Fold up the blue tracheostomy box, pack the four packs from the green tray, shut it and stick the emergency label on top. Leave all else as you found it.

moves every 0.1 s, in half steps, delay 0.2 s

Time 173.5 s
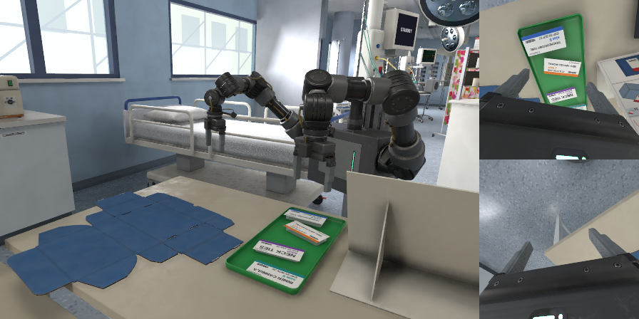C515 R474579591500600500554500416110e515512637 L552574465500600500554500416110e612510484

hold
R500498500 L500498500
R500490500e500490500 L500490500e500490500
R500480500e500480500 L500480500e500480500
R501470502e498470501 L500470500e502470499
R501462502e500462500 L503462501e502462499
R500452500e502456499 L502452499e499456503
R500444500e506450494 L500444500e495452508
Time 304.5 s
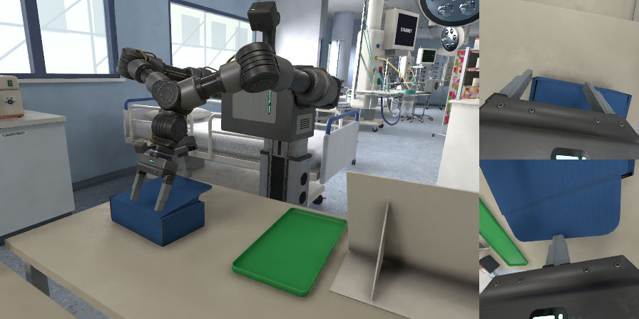C515 R458585506525594477429534562000e400492560 L437585449474591467422500562100e509495463

L471548502
L482566479
L483574473e488570508
Re500498500 L486566478e491566508
L489552486
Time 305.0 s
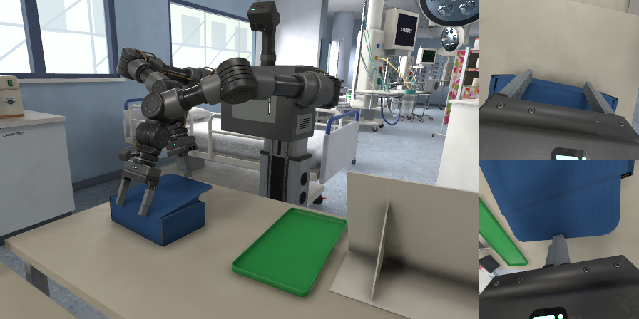C515 R458584507525594477429534562000e400492560 L424594455475591467421501561100e497506474

L491538489
R502504499 L495530492
R505526492 L498518497
R509552487
R507576488
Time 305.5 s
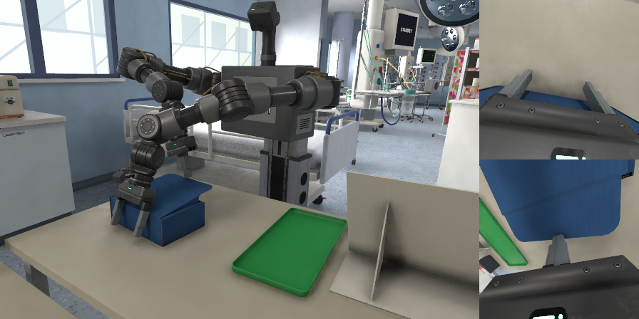C515 R458585506525594477429534562000e400492560 L421606451475591467421500561100e495518477

R503586493
R500590500
R502586503
R500536500 L503494501e508502490
R496474493 L505486504e512494485
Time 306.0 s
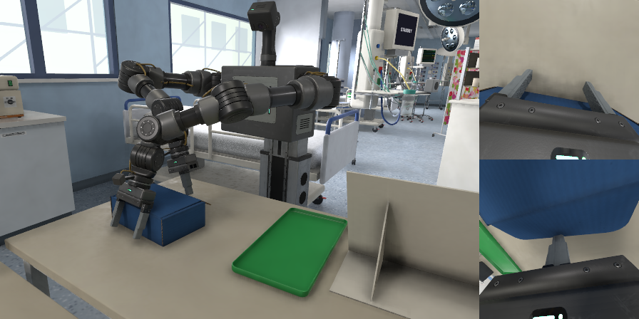C515 R459601504525594477429534562000e400506556 L421607451475591467421500561100e495518477

R492438488 L507478507e512484485
R486436483 L509474513e509482487
R477444472 L507474515e511478488
R472452463e506462501 L507476515
R470462460e504466502 L506478510
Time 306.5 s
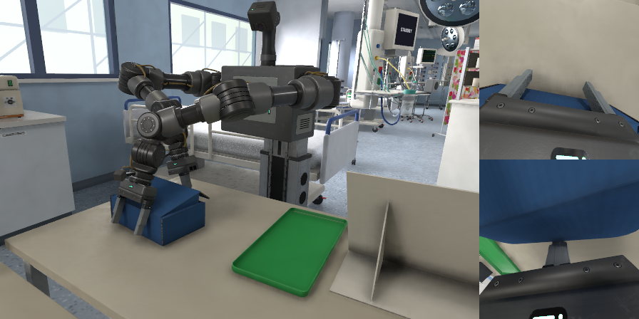C515 R459599504526594478429534562000e400504556 L422604452475591467421500561100e496517475

R470468460 L505476508
R468480461 L507488507
R468484461
R477492472
L500506500
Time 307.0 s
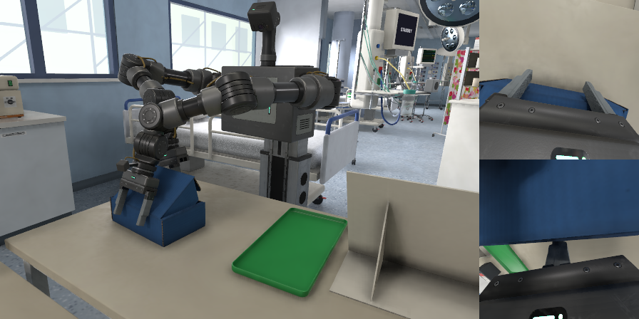C515 R452591495526594478429534562000e402498556 L424598454475591467421500561100e497512473

L495518496
R498494497 L491534489
L489546486
L489550483
L491534489
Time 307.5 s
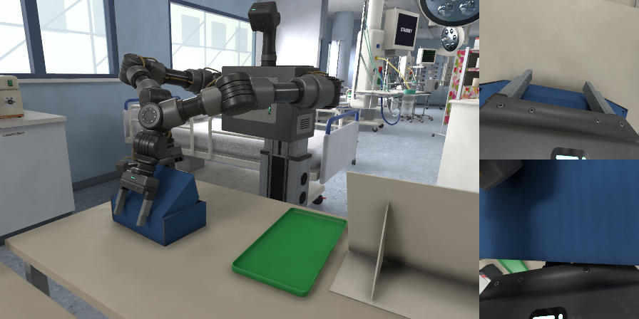C515 R450590492526594478429534562000e402498555 L423600454475591468421500561100e497513474

hold
hold
hold
hold
L507492503
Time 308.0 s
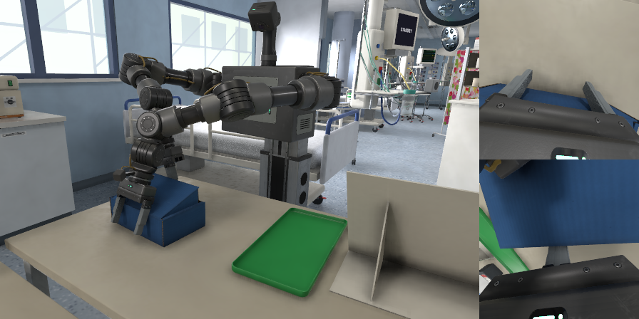C515 R450590492526594478429534562000e402498555 L422604452475591468421500561100e495518476

L515468509497500502500
L513446509
R497494499 L507438507
R511468514 L501436502
R523442525501500502519 L504438495498500501493
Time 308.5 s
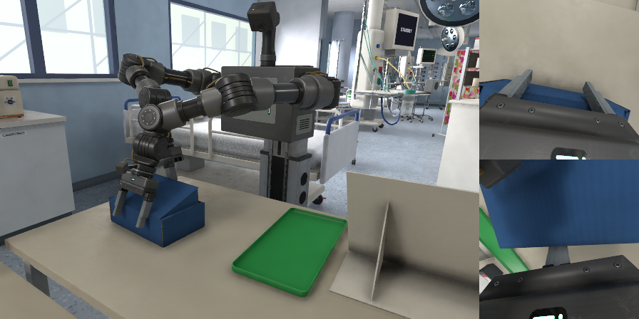C515 R449590492526594478429534561000e402498555 L424598453475591467420500560100e498513473

R513426506510498515500 L544444479
R493432474519496530535 L591448463500500500488
R479476445524494541500 L622450450
R473524436526492545500e631482400 L629452449502500499492
R479554459519494530500 L626456452
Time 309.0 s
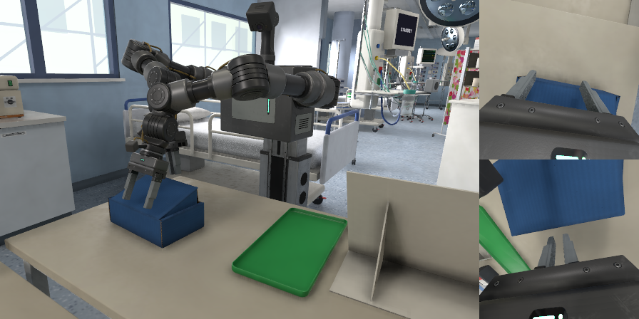C515 R450576491513598485425520562023e409486552 L435584449474590466421500561086e506502464

R487556487 L622456460500498500493
R494556506 L628462470502490506500e634464442
R500546507 L634470479504480514492
R503536505 L642484488510470515500
R506528501 L643494496518466513494
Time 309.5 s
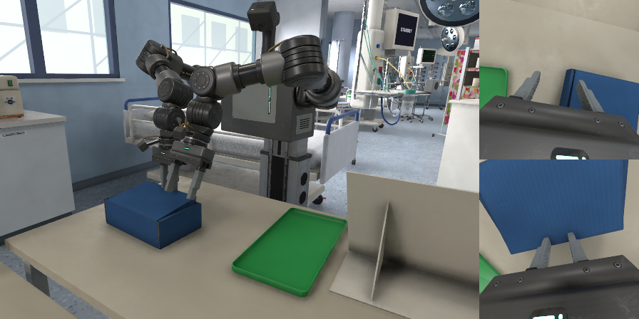C515 R446588485497600496421500561035e426488537 L466573439473590465418497558064e536491446

R503518501 L641504509527464504500
L639510520534462497492
L637514524536460496500e621508496
L637514524535460499493e631514504
L638514523533458503500e640520515
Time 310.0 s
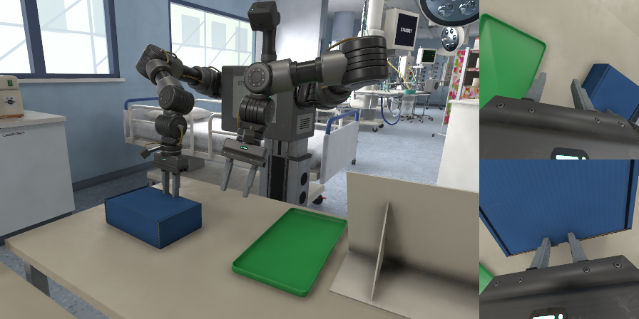C515 R447592485497600496421500561035e426492536 L501572440476594475406484529049e569491439

L641516524531456504493
L639516525529456508500
L638516526526456512492
L639516525525454517500
L639514525522452519495
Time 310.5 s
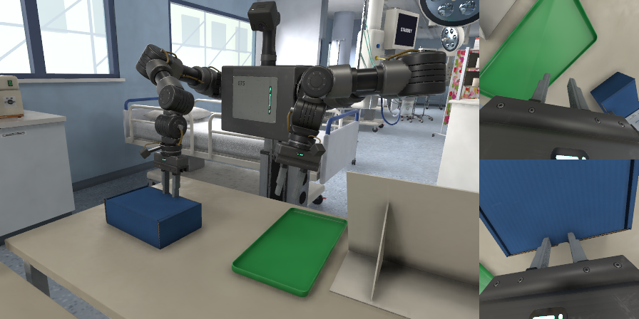C515 R447592485497600496421500561035e426492536 L535576446477597491404476489028e605497443

L634514523518452521500
L632514525515452524500
L633516526508452528500e632572695
L635514525501450528500e611546718
L641512524496450527500
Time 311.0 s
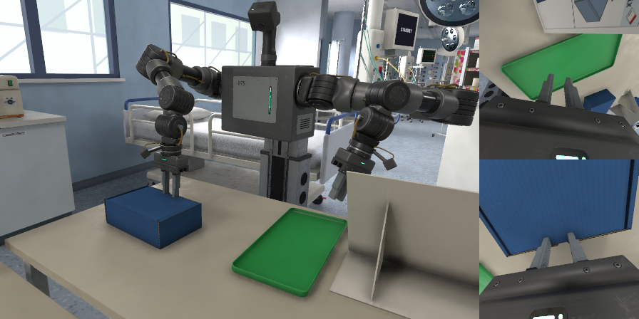C515 R447592485497600496421500561035e426492536 L569579452461592494423464448022e648518473

L636510522492452524500
L636514522489452524500
L628514522487456520500e493552685
L593512516487470513500
L551506510489484505500e487518572
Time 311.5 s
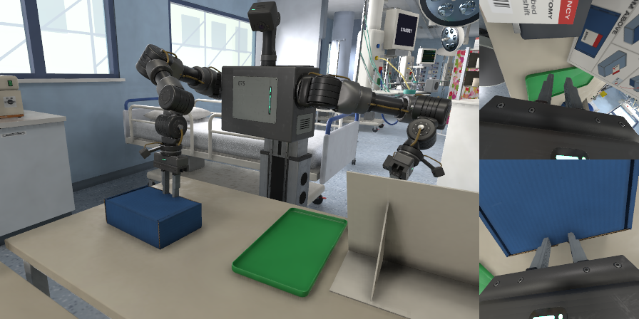C515 R447592485497600496421500561035e426492536 L603583458448580470460447425022e666530528

L523504502492492498500e506434539
L523504502492492498500e516356525
L525504505492492498500e514342515
L528502506490490499500e499388510
L525502503490492499500e497420507
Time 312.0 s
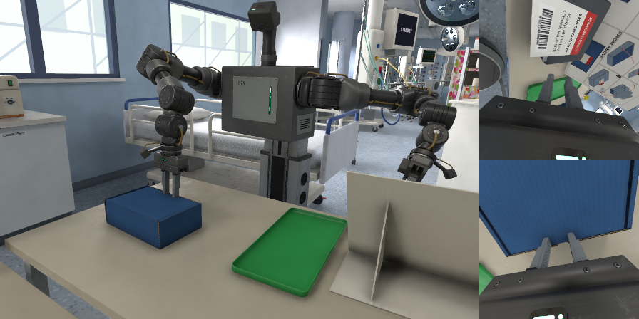C515 R447592485497600496421500561035e426492536 L616584460450575457472439426022e666522548

L525502505490492499500e494432502
L525502505490492499500e494438499
L528502506490492499500e493452497
L545504507483492492500e492450498
L574508512472494482500e490448495
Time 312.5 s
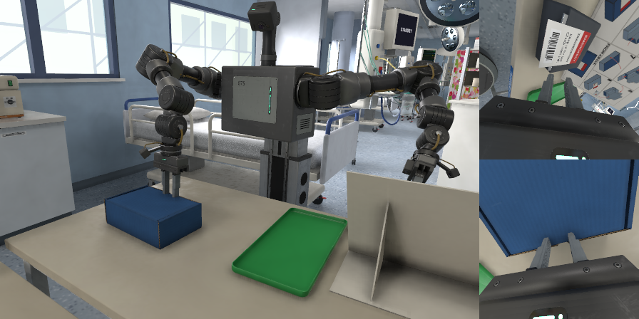C515 R447592485497600496421500561035e426492536 L623585461454571447477433430022e665500549

L578508514471494481500e491460501
L557504511479496485500e495482503
L528502503488498493500e499494498
L511500502495500496500e499494491
Le500494488
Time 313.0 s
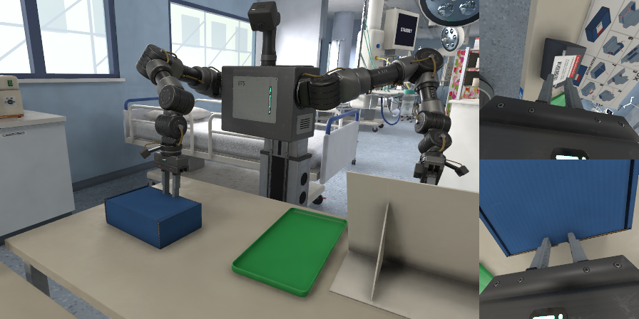C515 R447592485497600496421500561035e426492536 L637586464465565433471424442022e663490549

hold
L499500498
L499500498
hold
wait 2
L497500499
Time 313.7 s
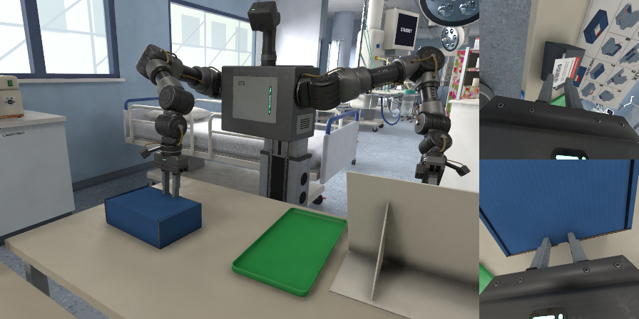C515 R447592485497600496421500561035e426492536 L638586464465565432470424443022e663488547

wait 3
R481470493 L490514495498496501500e505510482
R460440490502500499500 L482528490498494501500e510520467
R432434491 L481532486
R415458500503498498500 L488524484
R403480508 L491518482
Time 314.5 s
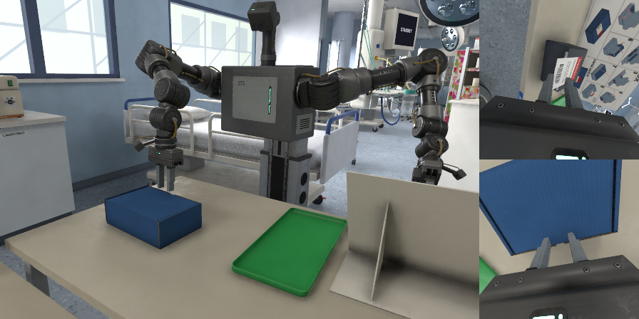C515 R442585484497600496421500561035e425488538 L635590462466564431472423442022e664490544

R396490512502498496500 L489514483502500499490
R395498515 L492506488
R397500514502500499500e468514521 L497498495500500500485
R400500514503498501500e470526517 L500492500
R404500514e474528512 L498488494
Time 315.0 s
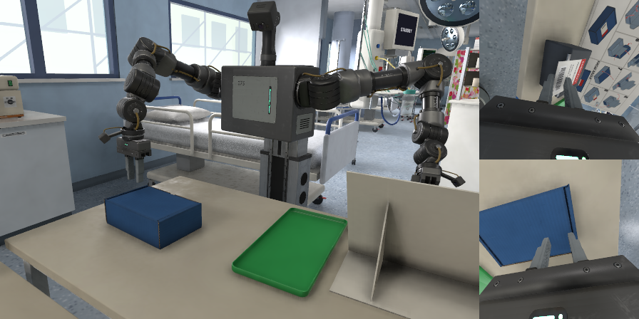C515 R418581486499600498420500560035e417486545 L634594459467565431472424442014e666495539

R436502508502500499500e484520505
hold
R497500499
R503500498 L500502496500500500495
hold
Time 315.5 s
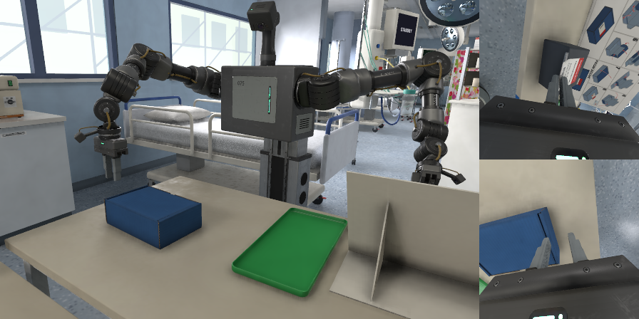C515 R402581488500600500420500560035e412490547 L634592459467564431472423442005e665493539

hold
hold
L499504498
L500488500
L499466498
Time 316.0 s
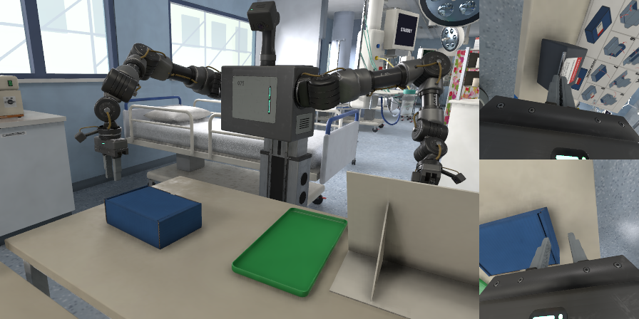C515 R402581488500600499420500560035e412490547 L633591459466563430472422443002e665493540

L499442498513498494500e474402460
L497418495518498491500e456366438
L495416492522500490500e439358423
L492426488519500493500e436380437
L494450490513500494500
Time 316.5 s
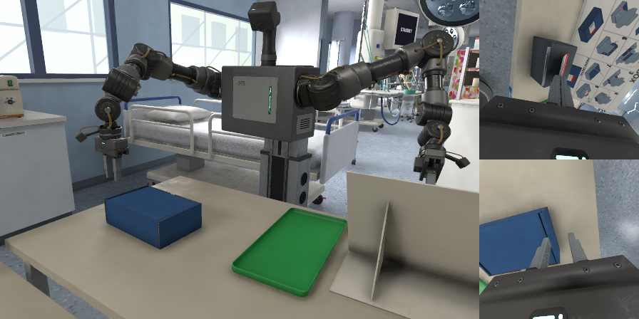C515 R402581488499600499420500560035e412490547 L633578458470570436470429437000e660477533

L497474495507500496500
L500490500
hold
hold
hold
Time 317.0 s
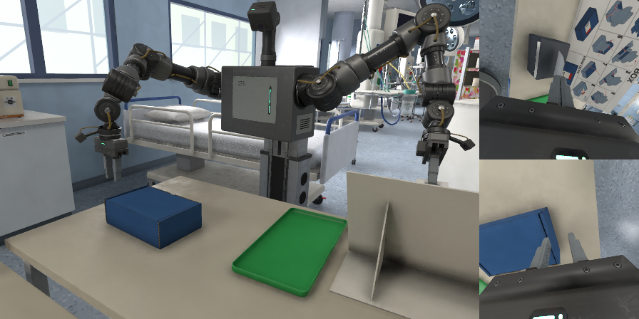C515 R402581488500600499420500560035e412491547 L632569456473577442467436431000e650459524

hold
hold
L503500501
L503500501
L503500501
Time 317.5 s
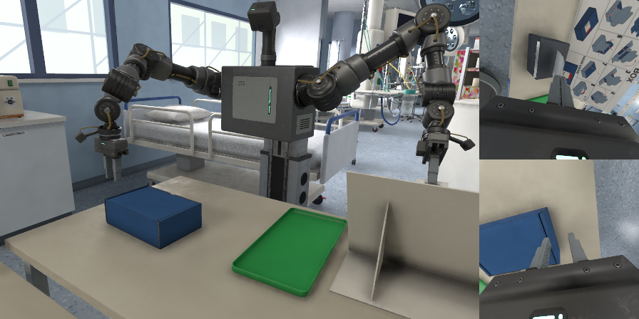C515 R402581488500600499420500560035e412491547 L632569456473577442467436431000e650459525

hold
hold
hold
L443496501497510502500
L387494501496522505500
L355494500494538506500
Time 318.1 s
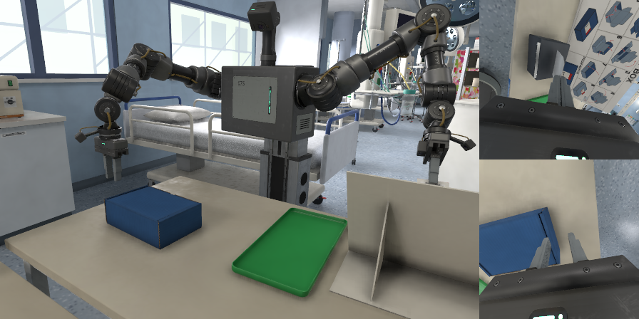C515 R402581488500600499420500560035e412491547 L632569456472576442467436431000e650459525

L352494500491552508500
L357494499489564512500
L355496500489574516500
L356498497492578517500
L355498496494578516500
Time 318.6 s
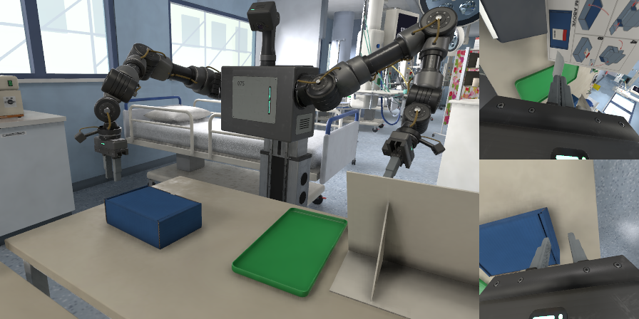C515 R402581488500600499420500560035e412491547 L597567456445570454448428454000e652463516

L355498496495570515500
L355498496495560515500
L356498495498542511500
L356498495498528508500
L356496495
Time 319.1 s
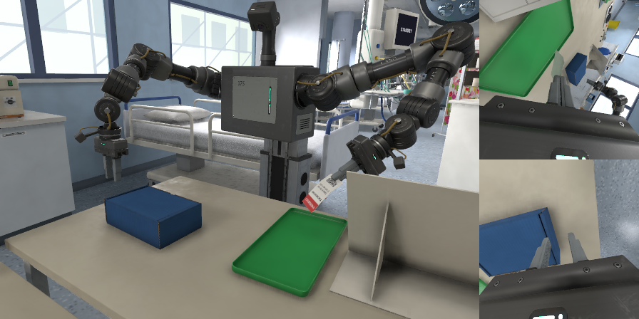C515 R402581488500600499420500560035e412491547 L561567455420559491441420492000e651477492

L356494495498498501500
L358490494499484498500
L360488492500476496500
L363484490500468496500e374682393
L368482490498464494500
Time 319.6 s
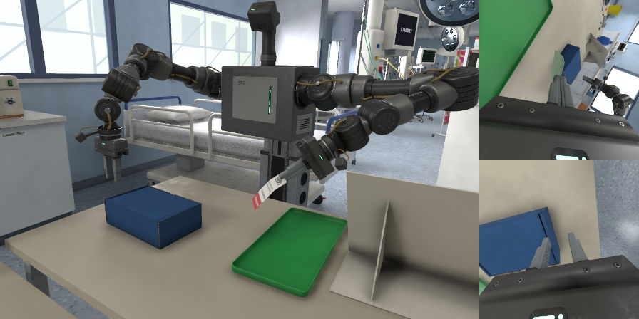C515 R402581488499600499420500560035e412491547 L525566454419558493442419493000e644505468

L380480491500464493500
L391482494500466493500
L402484496500466493500e287468430
L414486503500468493500e306408446
L426490507500472493500e335362465
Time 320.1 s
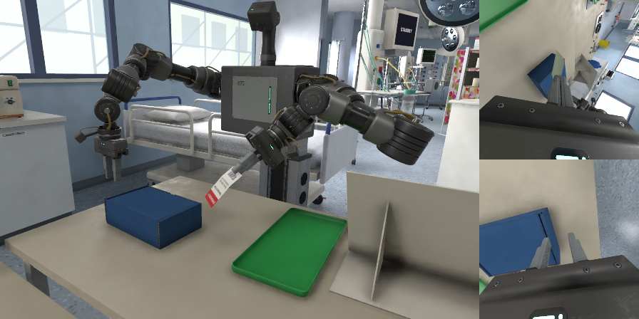C515 R402581488500600500420500560035e412490547 L495562452426561472443421476000e602536443

L436496508502474492500e354354491
L442496509503474493500e360360511
L430496516505472492500e341362538
L408496531505466492500e308356575
L387498546505462492500e292366612
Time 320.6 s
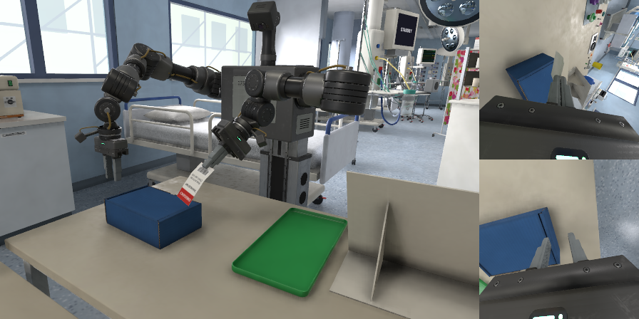C515 R402581488500600500420500560035e412490547 L477560454437565457447424462000e560508437

L379500559506464494500e311388638
L381508567506468494500e336414652
L401518564505478497500e373444643
L421524555503488498500e408482609
L443522541e442506566
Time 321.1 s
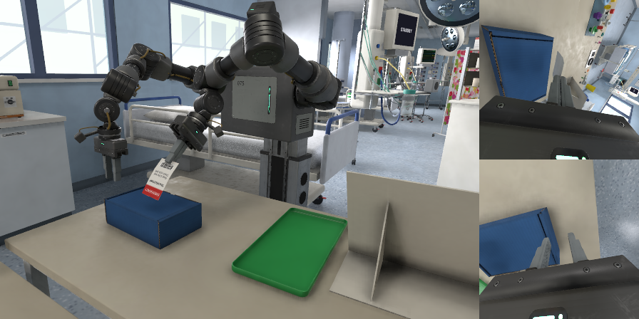C515 R402581488500600499420500560035e412491547 L449561466456570444457428445000e515478464

L462518529
L482510516
hold
L501500502
hold
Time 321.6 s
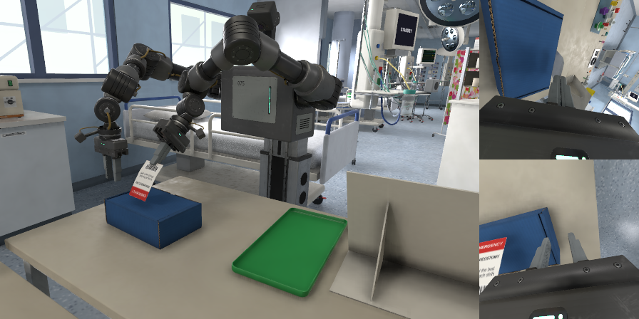C515 R402581488500600500420500560035e412490547 L438565474458571443458429443000e501477481

hold
L500514500
L500532500
L504546507
L509546513502498499500
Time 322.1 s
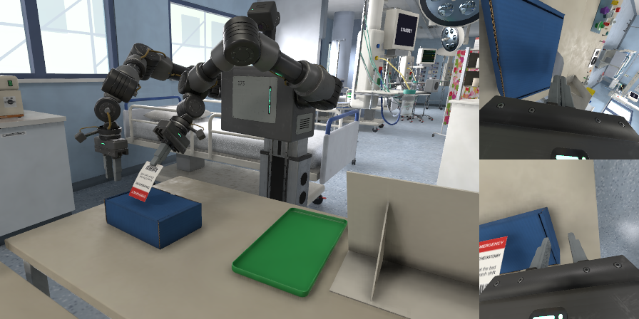C515 R402581488500600499420500560035e412490547 L438566474458571443458429443000e500478481

L515550519505500497500
L517556522507500496500
R521500482 L517556522510500494500e490530499
R550500456 L516548521511500491500
R572500437 L511534514509500492500
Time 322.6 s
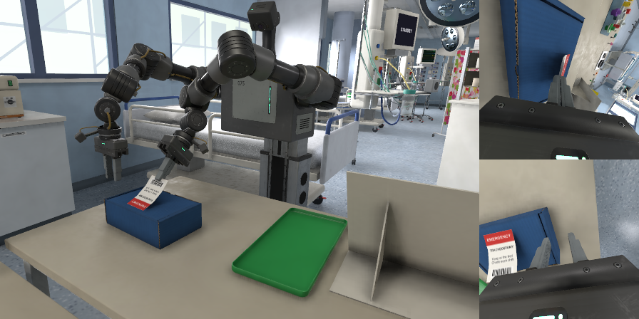C515 R402581488500600499420500560035e412490547 L441579477460574446457432441000e497486480

R578500433498498501500 L511522510507500496500
R578502433 L506512506505500497500
R577506434497500502500
R569524441
R564544447497500502500
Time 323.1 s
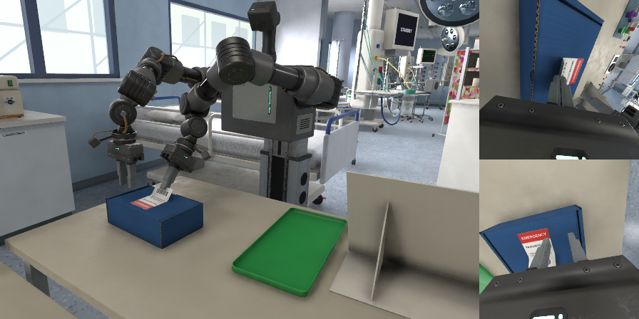C515 R420581473499600499419500559035e426494536 L443586480464579450453438437000e496491480

R544548465
R521540484
R502528496
R498524501
R498516501
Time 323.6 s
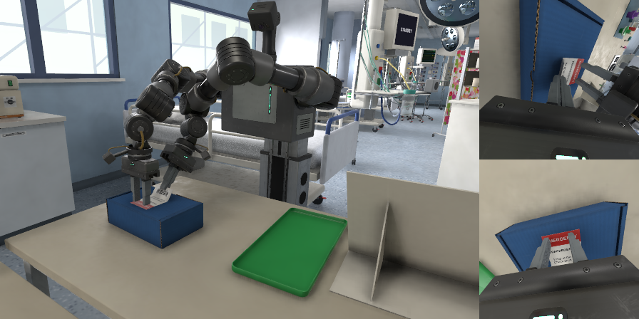C515 R431590463498600497419500559035e441504527 L443586480464579451453439437000e496491480

R500512500
hold
hold
hold
L500498500501500502514
hold
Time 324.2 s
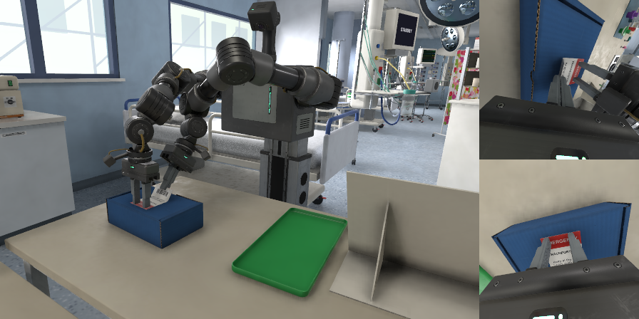C515 R431592464498600497419500559035e442506526 L443586480464579450453439437000e496491480

hold
L501498502500500500500
Le498488508
Le493474523
L499502498e489460538
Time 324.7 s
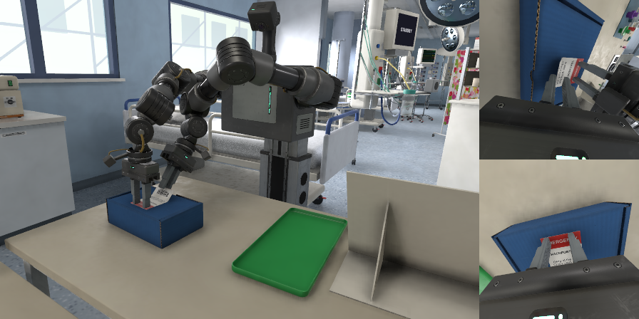C515 R431592464498600497419500559035e442506526 L443586481463579450454438437014e496491479

Le489454545
L503500501503500498500e493460538
L512498507511500491500e509474503
L520496513521500484500
L526492514526500481500
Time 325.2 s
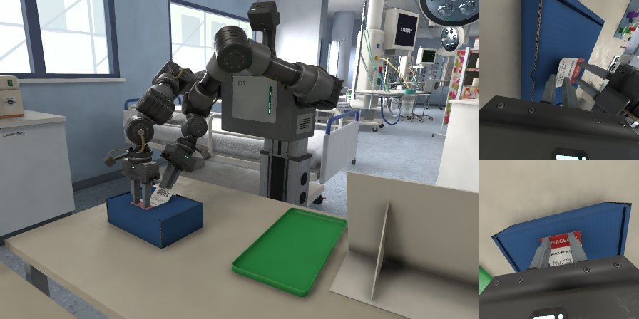C515 R431592464498600497419500559035e442506526 L443586481464580451453439436014e494482488

L534484509526504481509
L551470491519514481500
L566462470514522481517e576462430
L574468453511526484500
R500506500 L578478443509528485509
